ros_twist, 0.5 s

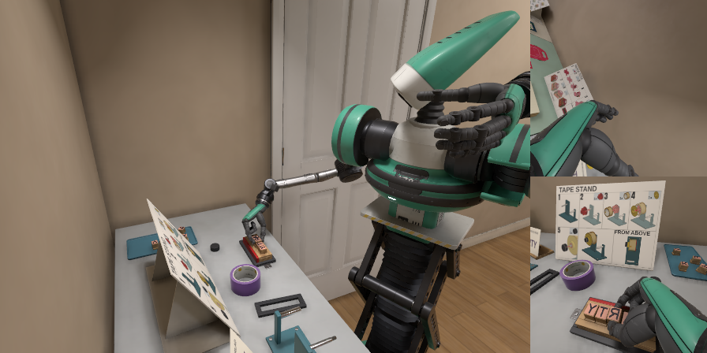R 230 -455 52, 25 55 -80, 91 -41 0, 10, tips 16 29 124, 16 63 125, 7 45 63, -10 43 56, -22 42 51. L 426 130 634, 54 -84 -9, -82 -55 18, 96, tips 15 12 123, 21 -106 124, 4 -106 125, -13 -107 122, -28 -104 102. Base. Camera 929 277 718, -66 -65 -38, -70 72 -1

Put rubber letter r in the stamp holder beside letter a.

right_twist: {linear: {x: -0.001, y: -0.001, z: -0.013}, angular: {x: 0.00, y: 0.00, z: 0.00}}
right_gripper: {position: 0.000}
right_thumb: {thumb_x: 0.000, thumb_y: 0.000, thumb_z: 0.000}
right_index: {index_x: 0.000, index_y: 0.000, index_z: 0.000}
right_middle: {middle_x: 0.000, middle_y: 0.000, middle_z: 0.000}
right_ring: {ring_x: 0.000, ring_y: 0.000, ring_z: 0.000}
right_little: {little_x: 0.000, little_y: 0.000, little_z: 0.000}
left_twist: {linear: {x: 0.000, y: 0.000, z: 0.000}, angular: {x: 0.00, y: 0.00, z: 0.00}}
left_gripper: {position: 0.096}
left_thumb: {thumb_x: 0.000, thumb_y: 0.000, thumb_z: 0.000}
left_index: {index_x: 0.000, index_y: 0.000, index_z: 0.000}
left_middle: {middle_x: 0.000, middle_y: 0.000, middle_z: 0.000}
left_ring: {ring_x: 0.000, ring_y: 0.000, ring_z: 0.000}
left_little: {little_x: 0.000, little_y: 0.000, little_z: 0.000}
cmd_vel: {linear: {x: 0.000, y: 0.000}, angular: {z: 0.000}}
